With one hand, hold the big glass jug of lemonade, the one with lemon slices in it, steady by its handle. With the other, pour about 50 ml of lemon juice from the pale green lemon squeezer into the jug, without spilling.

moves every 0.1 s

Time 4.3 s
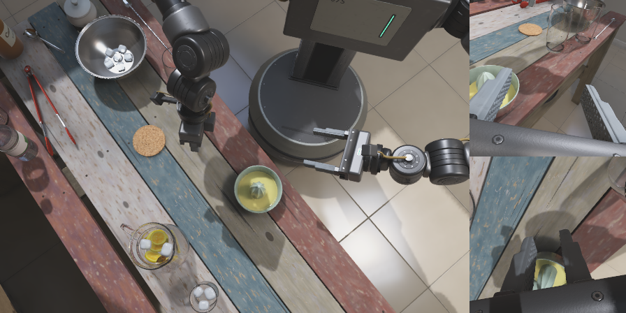C575 R480733320496597477507524597027e458655393 L547730317408529528530502595076e674702307

R519519482492453508500 L492519493544475511500
R519519483491454509500 L493519492544476511500
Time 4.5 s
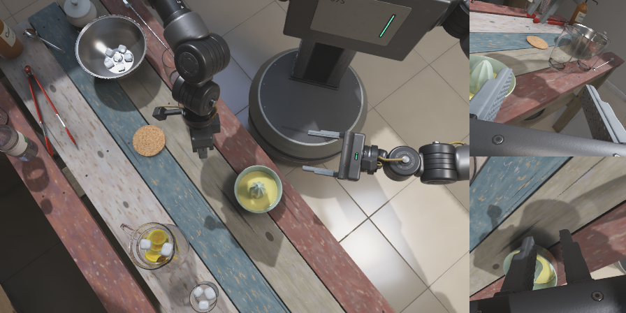C575 R484736317499596471477528593027e457657391 L545733315403516519515476596076e676714306

R520519483491454509500 L494519492545476511500e500560506
R520519483490455510500 L494519492545477511500e496555507
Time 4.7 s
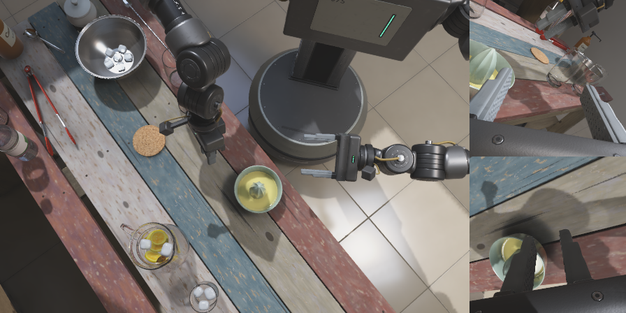C575 R487740313503594466449530580027e457658390 L544737314400506507503450586076e676725307

R521519482489455510500 L495520492545477510500e492553509
R521520482487455510500 L495521492545477510500e487552510
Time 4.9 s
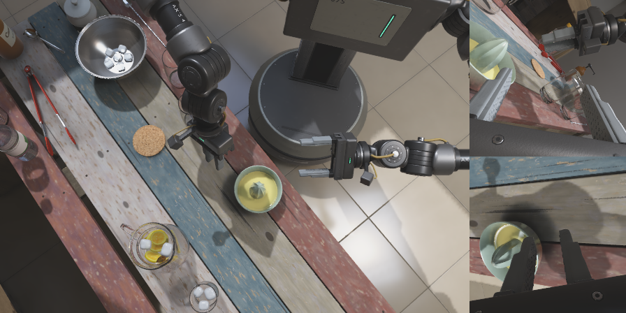C575 R491744310507592462426531560027e456661388 L543741312400500493495427568076e675735309

R521519482486456510500 L496521491545477510500e484549511
R519518484486461510500 L496521492541479510500e481544511
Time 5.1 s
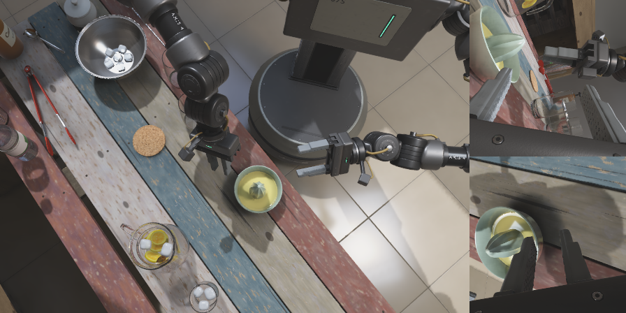C575 R495747306513589457411529534027e455664386 L542744311403498477492410543076e672744311

R517516486487466509500 L497518493537481509500
R513512489490474507500 L498515495528485507500
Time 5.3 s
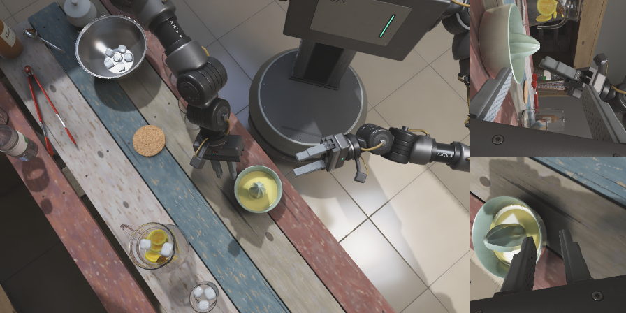C575 R498751304518586453404525510027e454667385 L542748309406500465493402518076e668751313

R509508492492482505500 L499510496520490505500
R505504496495490503500 L500505498511494503500
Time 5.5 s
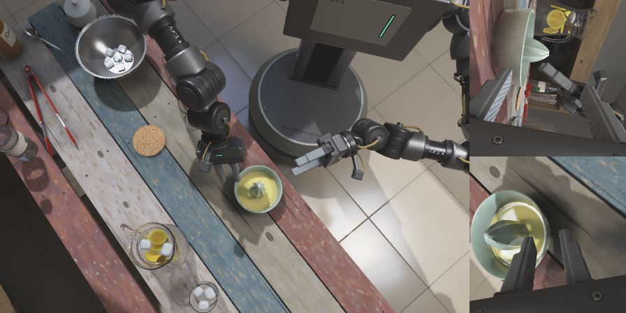C575 R500752302521585451402522496027e454669384 L541751309409503458496400502076e666756315

hold
hold
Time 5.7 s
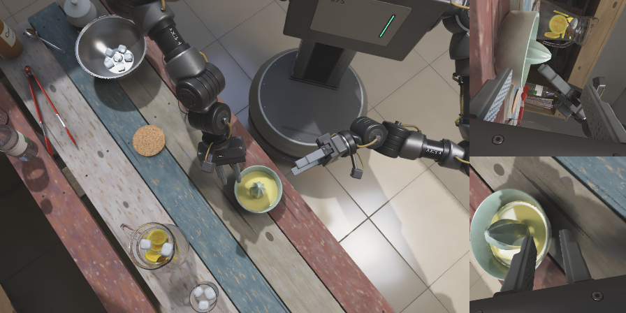C575 R501753301522584450402520491027e453669383 L541751308410503456497400498076e665757315

L500500500
hold
R501503497
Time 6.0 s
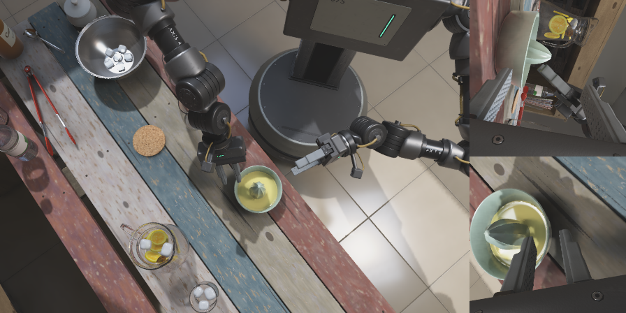C575 R501753302522584450402520491027e453669384 L541751308410503456497400498076e665757315

R504509493
R506515488501500500500
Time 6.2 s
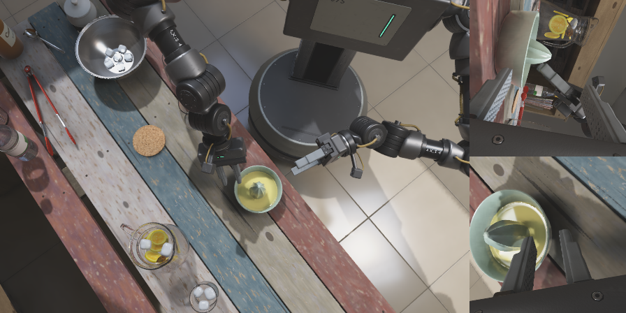C575 R501754301522584450402520492027e454670382 L541751308410503456497400498076e665757315

R507520486
R507521486
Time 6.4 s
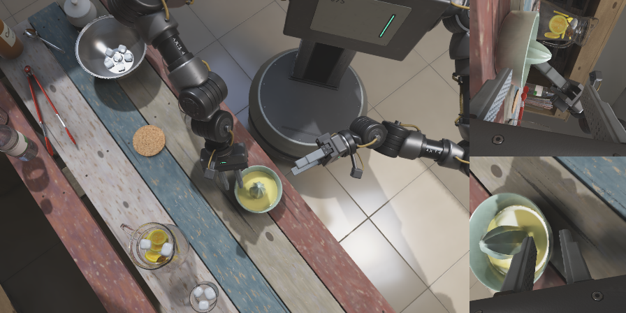C575 R503758298522584451402520492027e456672378 L541751308410503456497400498076e665757315

R505519489
R504513492
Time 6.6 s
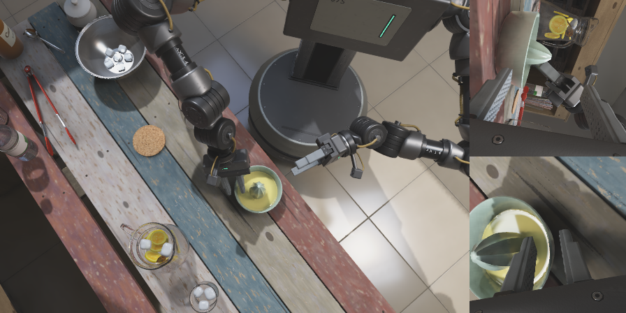C575 R504762295522584451402521492027e457674375 L541751308410503456497400498076e665757315

Re500508495
hold
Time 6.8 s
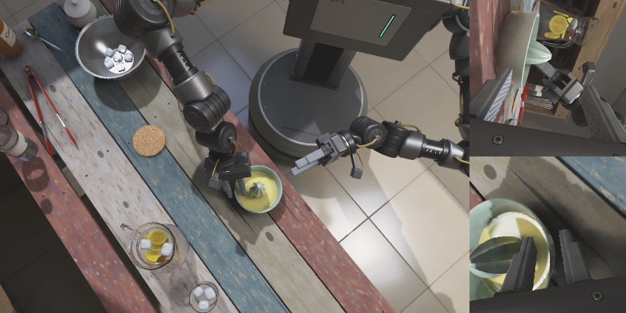C575 R504763294522584451402520492027e457675374 L541751308410503456497400498076e665757315

hold
hold
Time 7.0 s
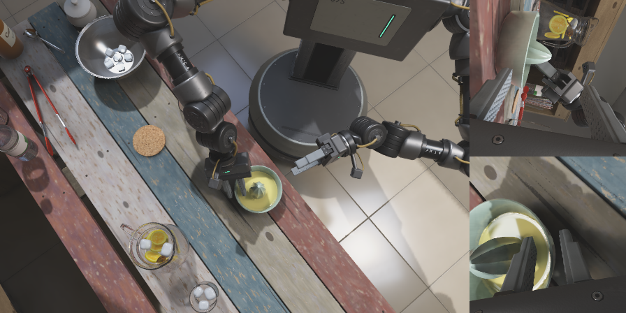C575 R504763294522584451402520492027e457676374 L541751308410503456497400498076e665757315

R500500500500500500473
hold
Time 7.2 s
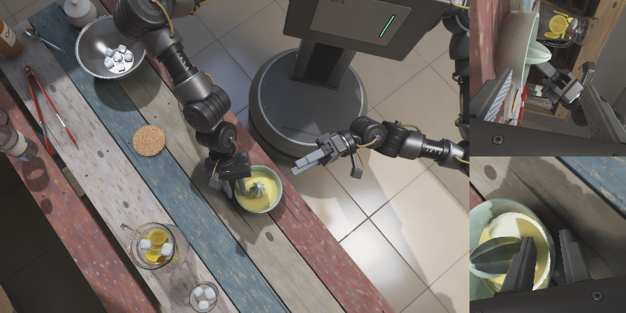C575 R504763294522584451402520492023e457676374 L541751308410503456497400498076e665757315

hold
hold
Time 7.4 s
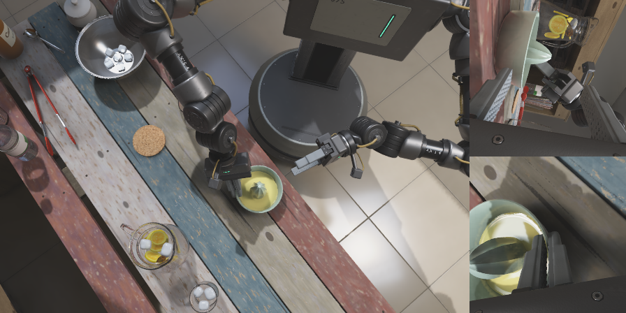C575 R504763294522584451402520492005e457676374 L541751308410503456497400498076e665757315

hold
hold
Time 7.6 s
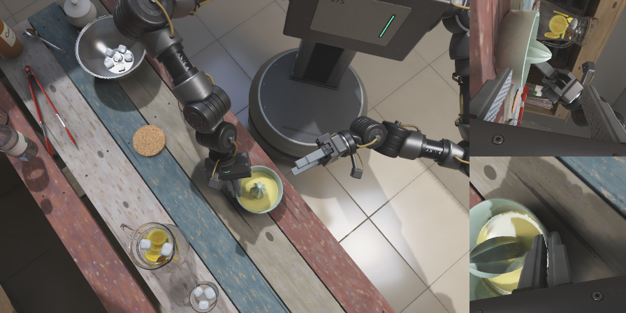C575 R504763294522584451402520492005e457676374 L541751308410503456497400498076e665757315

hold
hold
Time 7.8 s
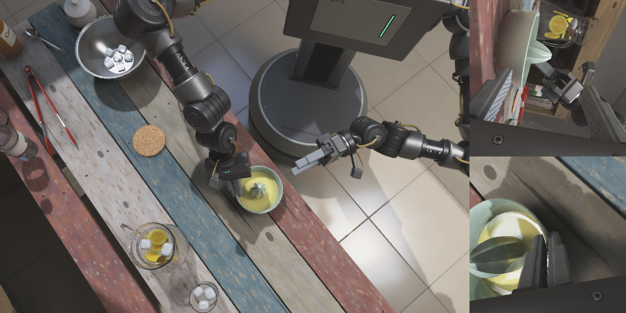C575 R504763294522584451402521492004e457676374 L541751308410503456497400498076e665757315

R500495500
R500490500
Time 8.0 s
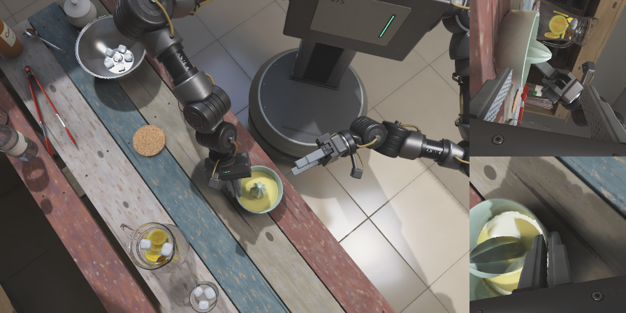C575 R504763294522584451402520492004e457676374 L541751308410503456497400498076e665757315

R500482500
R500478500
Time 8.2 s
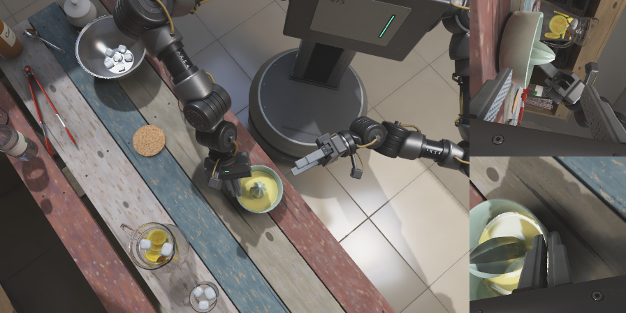C575 R504761294521584451402520492004e457674375 L541751308410503456497400498076e665757315

R500474500
R500476501 L499499500
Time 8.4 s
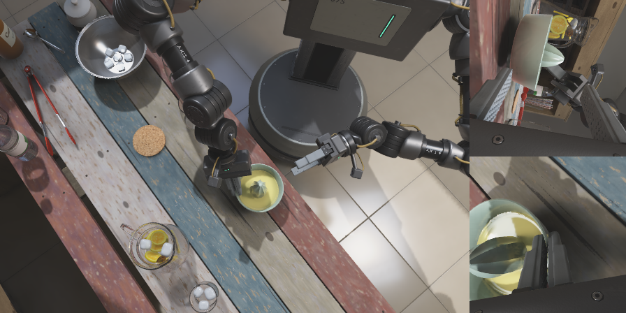C575 R504756294521584451402520492004e458671376 L541751308410503456497400498076e665757315

R501479500 L494499497
R501485501 L488499494
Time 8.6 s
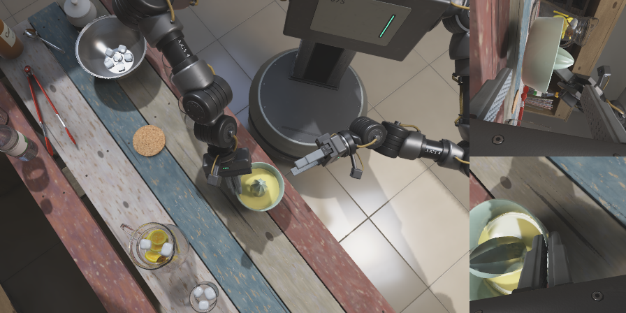C575 R504752294521584451402520492004e458669377 L541751308410503456497400498076e664757315

R500492500 L483499491500501500500
R500497500500500499500 L479500489
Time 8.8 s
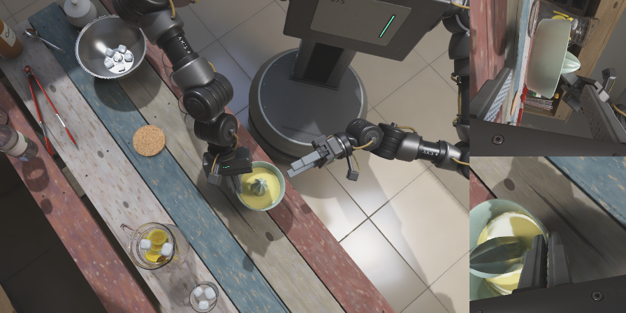C575 R504750294521584451402520492004e459668378 L538751306410503456497400498076e662756314

L478500488
L477500489
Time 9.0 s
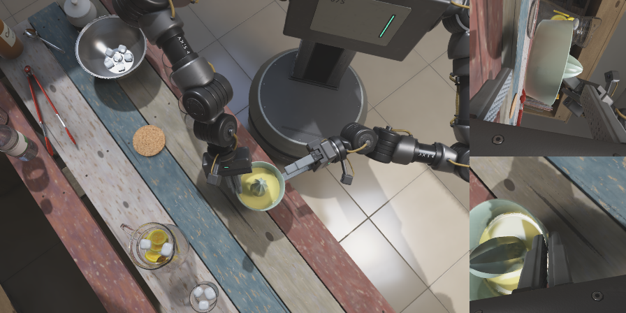C575 R504750294522584451402520492004e459668378 L533751304410503457497400498076e658755313

R500498501 L481500491e482493495
L485500493
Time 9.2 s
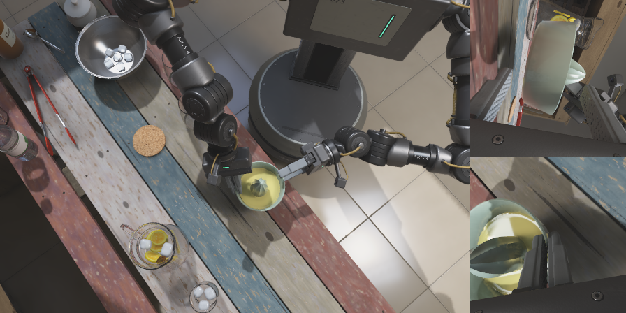C575 R504750294522584451402520492004e459668378 L529751302410503457497400498076e654754312

L491500496
hold
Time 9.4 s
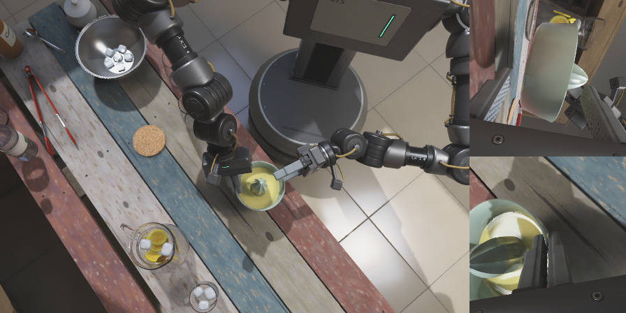C575 R504750294522584451402520492004e458668378 L527751301410503457497400498076e652753312

hold
hold
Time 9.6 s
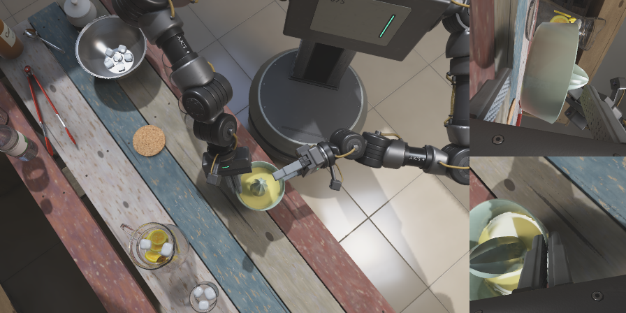C575 R504750294522584451402520492004e458668378 L527751301410503457497400498076e652753312

L500502500499500502460
L500504500498499504460
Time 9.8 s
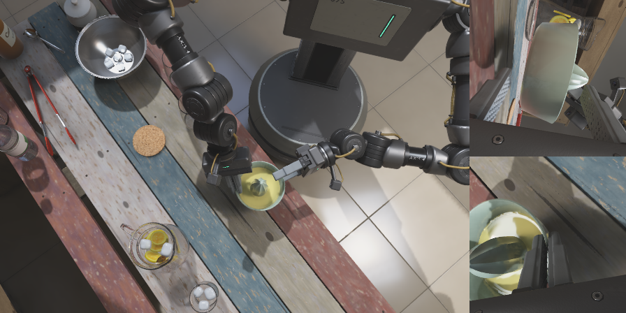C575 R504750294522584451402520492004e458668378 L527751301410503457498400499076e652754312

L500505500498499504460
L500502500499499502460
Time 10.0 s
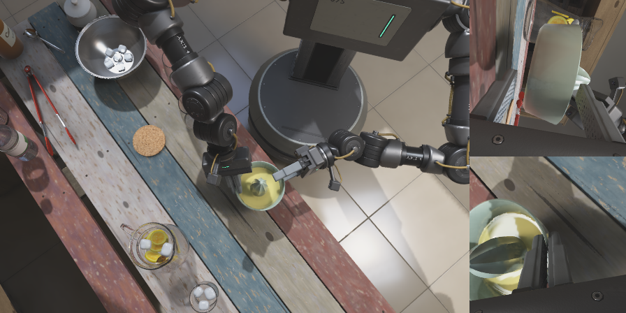C575 R504750294522584451402520492004e458668378 L527752301410500456500400500058e652757313

L500500500499500500460
L500499501500500500460
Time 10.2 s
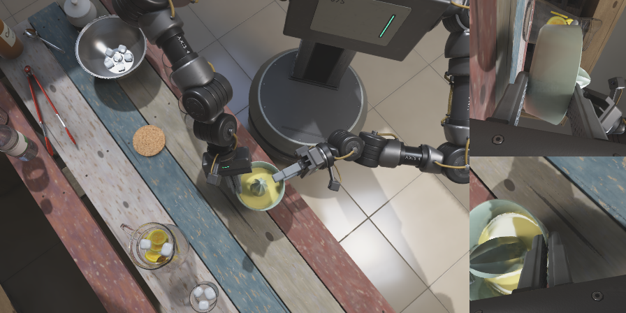C575 R504750294522584451402520492005e458668378 L527752301410499456501400500042e652757314

R501499501500500499500 L500499501500500500490
L500500501500500500490
